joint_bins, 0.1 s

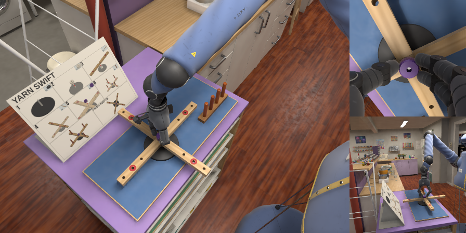R joints 132 -2 -134 101 -39 34 -133, 721 126 95, 0 1 -100, 81 -59 0, 26, tips 0 -25 177, 15 20 178, -15 26 178. Torso joints 591. Camera 408 523 908, 31 -50 -81, -85 -53 0

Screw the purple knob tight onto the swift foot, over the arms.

128 128 128 128 128 128 128 13 128 128 128 128 128 128 128 128 128 128
